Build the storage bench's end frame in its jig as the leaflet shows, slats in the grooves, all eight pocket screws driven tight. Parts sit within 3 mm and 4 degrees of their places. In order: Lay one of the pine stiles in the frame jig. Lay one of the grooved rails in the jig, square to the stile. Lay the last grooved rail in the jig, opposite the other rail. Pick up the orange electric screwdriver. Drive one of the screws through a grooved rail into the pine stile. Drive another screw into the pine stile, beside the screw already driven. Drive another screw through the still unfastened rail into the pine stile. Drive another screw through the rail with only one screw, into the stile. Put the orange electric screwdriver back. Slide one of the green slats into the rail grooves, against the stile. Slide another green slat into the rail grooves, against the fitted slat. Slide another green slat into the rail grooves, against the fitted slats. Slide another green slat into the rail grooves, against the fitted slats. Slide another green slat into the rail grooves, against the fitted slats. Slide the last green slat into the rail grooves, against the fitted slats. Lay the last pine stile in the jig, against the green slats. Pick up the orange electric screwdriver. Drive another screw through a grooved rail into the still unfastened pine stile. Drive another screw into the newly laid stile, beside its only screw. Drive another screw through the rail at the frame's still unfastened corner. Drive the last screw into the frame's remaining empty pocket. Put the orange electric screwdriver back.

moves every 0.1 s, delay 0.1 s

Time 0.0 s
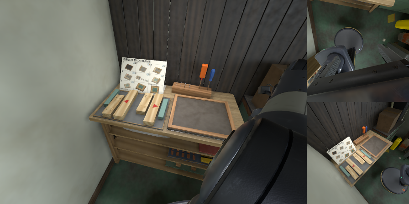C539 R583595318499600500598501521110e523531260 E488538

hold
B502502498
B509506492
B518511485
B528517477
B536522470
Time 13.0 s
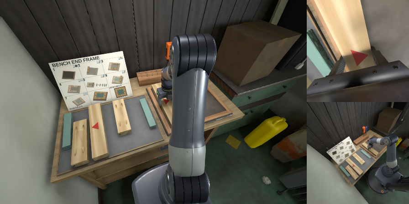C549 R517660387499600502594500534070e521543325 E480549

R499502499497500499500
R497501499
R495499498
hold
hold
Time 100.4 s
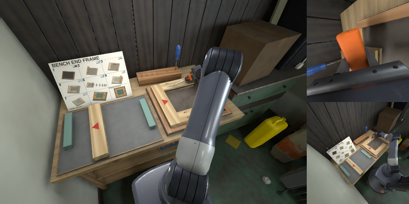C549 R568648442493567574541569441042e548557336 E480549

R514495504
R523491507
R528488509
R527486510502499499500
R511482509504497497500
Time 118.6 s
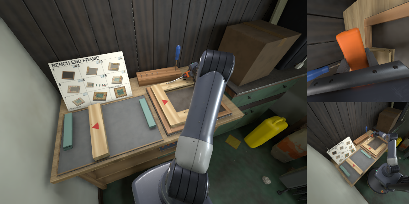C549 R564648450493567574541569441042e546561340 E480549

R497503498
R505500501
R516495505
R525490508
R529486510501500499500
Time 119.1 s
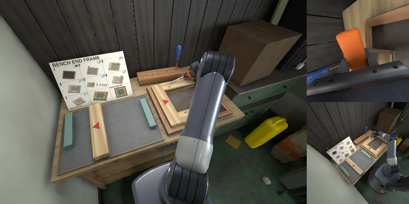C549 R568648451493568573541568440042e549563341 E480549

R528483511503498498500
R514477510506495496500
R498471509510492493500
R486462509514488490500
R481456508517485487500
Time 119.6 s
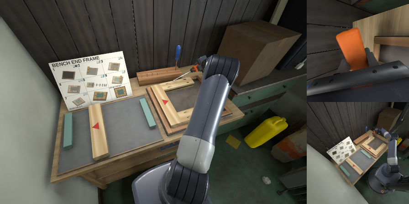C549 R577638458491562578549570449042e553566341 E480549

R477451504519484486500
R473451500519483486500
R471452496519482486500
R469454492520482485500
R468456487520482485500
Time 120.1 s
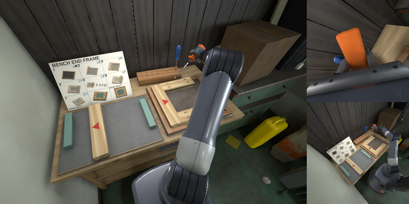C549 R564613460478537590576565492042e549557335 E480549

R467460483519483486500
R467463479519483486500
R469470479518484486500
R470479488516490487500
R469489503514496488500
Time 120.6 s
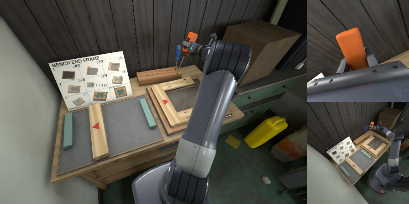C549 R547593451456513589585536537042e546549328 E480549

R465499523512504488500
R464508538510511488500
R466511541508513489500
R470513537507512491500
R480516524505508494500
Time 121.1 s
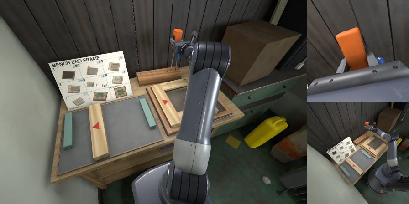C549 R529593464466503594594508534042e536553335 E480549

R489517512503504496500
R497510504
R499503500
hold
hold
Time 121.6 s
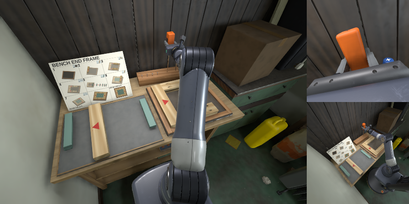C549 R523600471473500596596500527042e531559341 E480549

hold
hold
R501499499
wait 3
R500502499
R500505499
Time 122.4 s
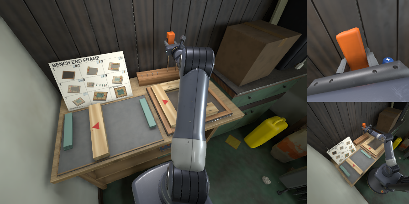C549 R523600471473500596596500527042e531559341 E480549

R500507499
R500509498
R500513498
R500516499
R500518499
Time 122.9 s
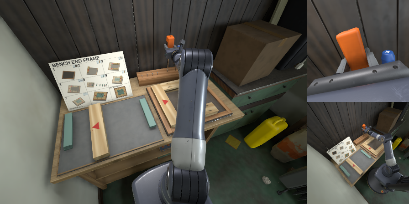C549 R523606471473500596596500527042e532561343 E480549

R500520499
R501516499
R500512499
R500505499
R500501499500501500522
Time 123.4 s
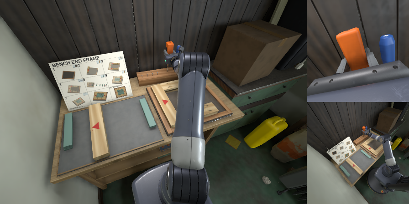C549 R523616471473500596596500527042e532566347 E480549

hold
R500499498500500500500
hold
hold
hold
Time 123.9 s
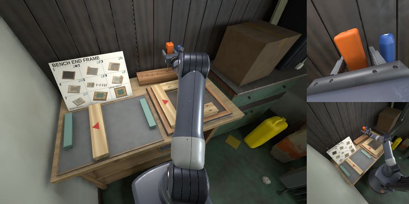C549 R523616471474500597597501526064e532566347 E480549

hold
hold
R504499486
R507499472
R510497462
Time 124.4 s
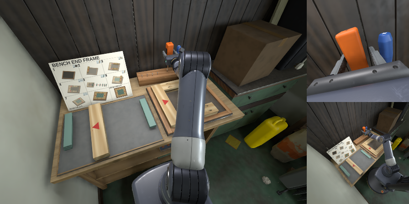C549 R524616467474500597597501526064e532565346 E480549

R508499459498499500487
R501501458492497501500
R492502456485495501500
R483504454478493501500
R477506451474493500500
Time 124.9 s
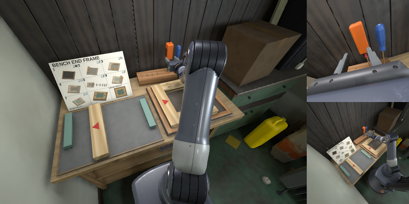C549 R524617445469514594595506530051e534550333 E480549

R475509448473496499500
R475511447475498497500
R475512447477497496500
R476514447478497496500
R476517447478497497500
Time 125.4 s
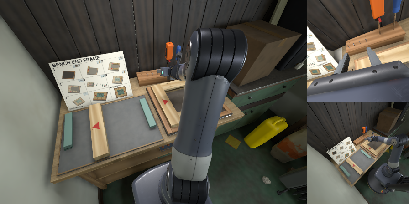C549 R511622417464555575593517532051e528535311 E480549

R475519446478495497500
R475522446476494496500
R477524447474494493500
R480524450474494490500
R484523454475495487500
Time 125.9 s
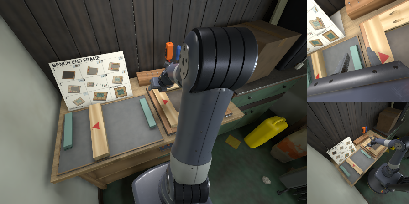C549 R498634387465585540592523532051e523531299 E480549

R487522458477496483500
R489520464480496481500
R492521470484496482500
R495522477489497485500
R497525486493498491500
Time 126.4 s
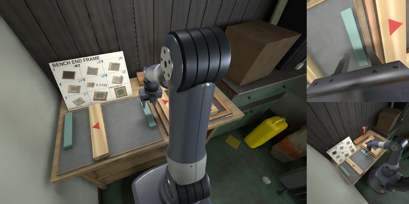C549 R492646367494600504594505533051e516532303 E480549

R499526494497499496500
R500517498499500499500
hold
hold
hold
hold
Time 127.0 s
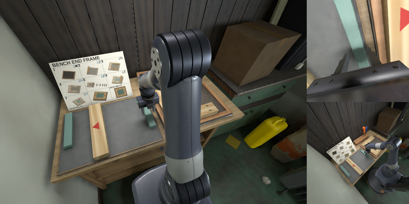C549 R491655364500600499594500534051e511536310 E480549

hold
R501500501
hold
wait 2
R498502507
R496506514
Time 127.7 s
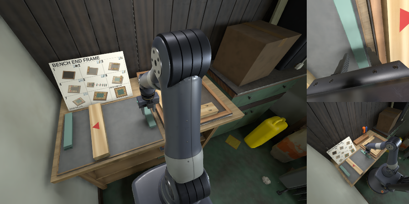C549 R491655365500600499594501534051e511536310 E480549

R495511516
R495513514
R497515509
R500514503
R501508500
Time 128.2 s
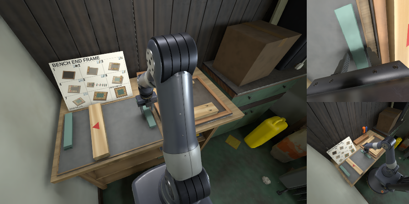C549 R489662372500600499594501534051e508541318 E480549

hold
R500500499
R500500499500500500460
R501500500500500500460
R501499500500500500460
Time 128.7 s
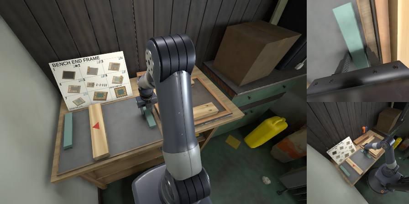C549 R489663372500600499594501534044e508542320 E480549

R501499499500500500461
hold
hold
R500499500
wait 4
R502485500
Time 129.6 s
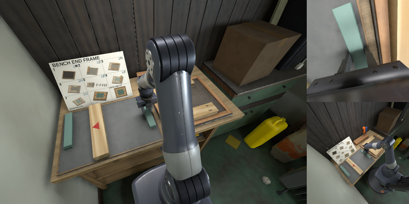C549 R489663372500600499594500534038e508542320 E480549

R505472501
R517470506
R531476512
R544484517500499500500
R554489521
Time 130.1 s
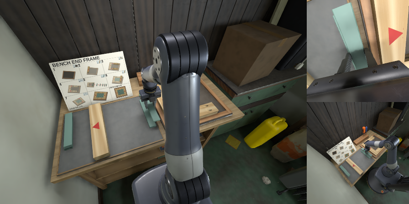C549 R496652375499600499594501534038e513538314 E480549

R558493522
R558494522500499499500
R558495522
R558496523500499499500
R558497523500499500500
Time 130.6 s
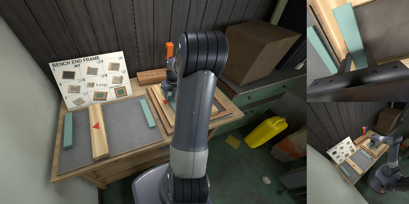C549 R526648387499600499593501536038e525540319 E480549

R559498523501499500500
R558500522501499499500
R558501522500499499500
R557503522
R557504522500499500500
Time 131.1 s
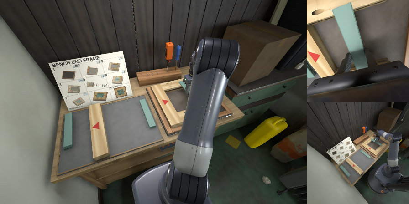C549 R558647401499600499593501538038e539548329 E480549

R557504522
R552506521501499499500
R539514515501499499500
R524522509
R509527504
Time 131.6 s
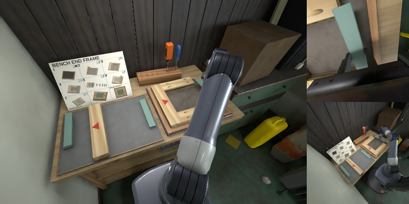C549 R586652412499600499592501540038e554565340 E480549

R499526500
R496516498
hold
R499499499
hold
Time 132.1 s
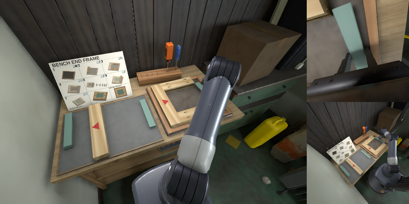C549 R588662413499600500592501540038e556570343 E480549

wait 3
R499498498
hold
R499499499
hold
hold
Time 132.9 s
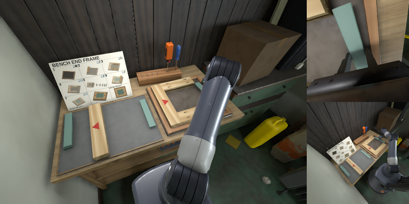C549 R588662413499600500592501540038e556569343 E480549

R494499497
R489499496
R490499499
R494499503
R496499502
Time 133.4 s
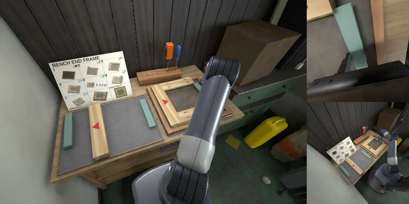C549 R585662413499600500592501540038e555568342 E480549

R497499500501501501500
R494499498501504501500
R491499496500505500500
R483499493
R475499490
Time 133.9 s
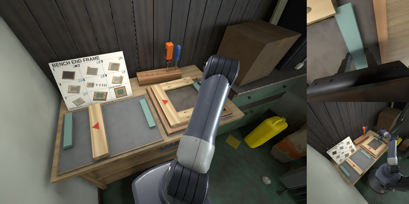C549 R581662411499600499594501534038e553567342 E480549

R467498487
R461499485
R459499484
R458499484
R459499484
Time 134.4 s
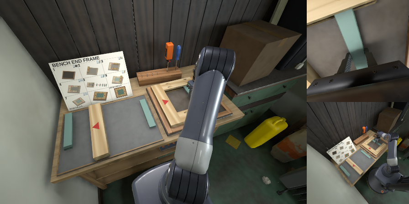C549 R562662404499600500594501535038e544557338 E480549

R459499484
R459499484
R461499485
R467499488
R475499491
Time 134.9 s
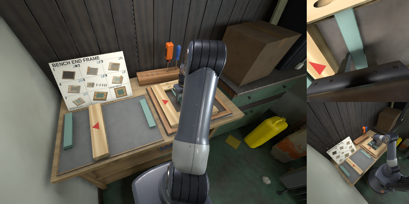C549 R540662396499600500594501535038e533550332 E480549

R482499492
R487499494500500500510
R493499497500501500509
hold
hold
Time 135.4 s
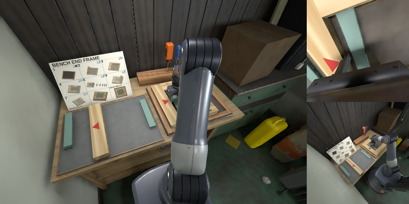C549 R533662393499600500594501534047e529547330 E480549

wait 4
R501500500
hold
hold
hold
R500488499
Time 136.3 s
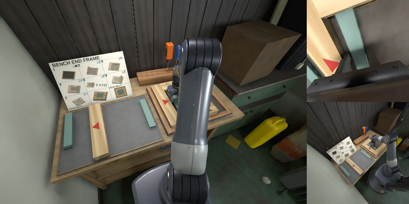C549 R533662393499600499594501534047e529548331 E480549

R499475498500499500503
R494468494
R486467490
R473475481
R462485473
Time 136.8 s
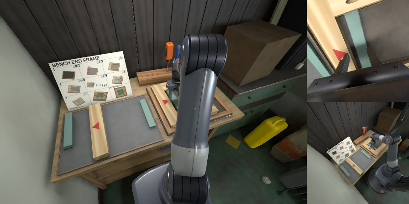C549 R530650391499600499594501535050e527542323 E480549

R455492469
R453495468
R453498467
R454502468
R460508472
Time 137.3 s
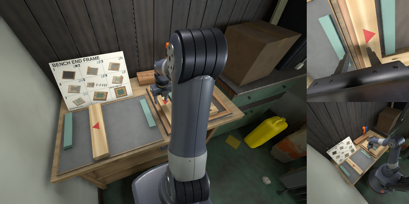C549 R506645375500600500594500535050e518535309 E480549

R468514478
R481520486
R491523494
R498515498
hold
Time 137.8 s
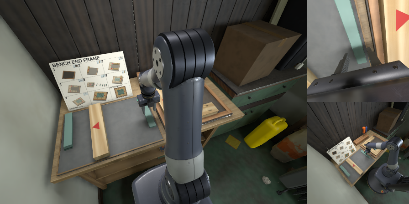C549 R492654365500600499594500535050e512535309 E480549

hold
hold
hold
hold
R497505507
R494510515
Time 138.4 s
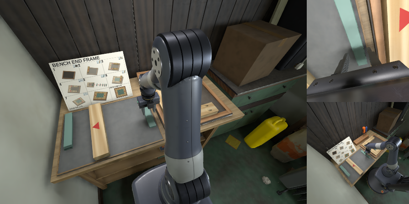C549 R492655365500600499594501534050e511536310 E480549

R494515518
R494517517
R496518511501501500500
R499517503
R501510500
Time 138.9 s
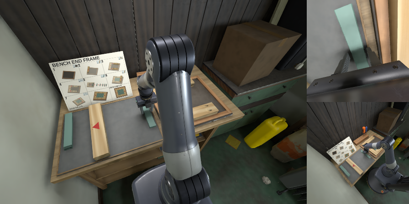C549 R489664373500600499594500534050e508542320 E480549

hold
hold
R500499499500500500460
R500499499500500500460
R501499500500500500460
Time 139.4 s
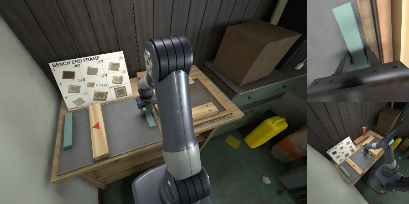C549 R489666372500600500594500534043e507543321 E480549

R501499500500500500461
hold
hold
R501487499
R502474500
R509467503
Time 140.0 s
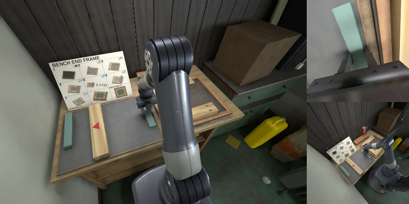C549 R489664372500600500594500534038e508542320 E480549

R519469506500499500500
R533477512
R545487517
R553492520500499500500
R555494521
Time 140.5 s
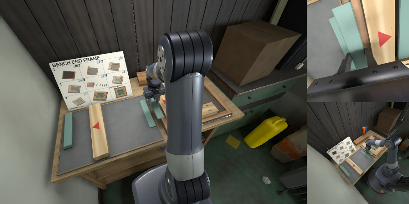C549 R502650378499600500594501535038e516538315 E480549

R554494521
R554495521500499499500
R555496521
R555497521500499500500
R555498521
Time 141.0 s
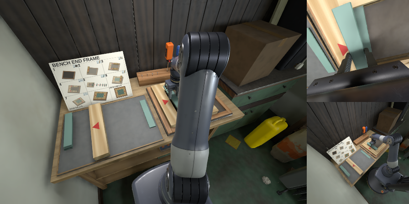C549 R531648390499600499593501536038e527541321 E480549

R554499520501499499500
R555501520
R554502521500499499500
R554503521500499500500
R554503520
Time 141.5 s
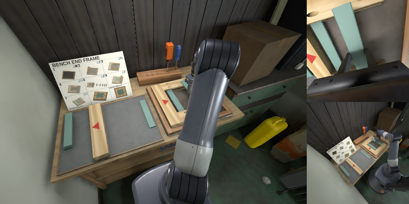C549 R561648402499600500592501538038e541550331 E480549

R551504519501499499500
R547506518
R535515514
R520523508500499500500
R506527502
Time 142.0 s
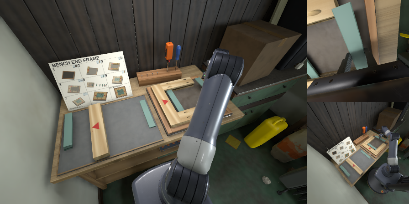C549 R587652412499600500592501540038e554565340 E480549

R498524499
R496515498
hold
hold
hold
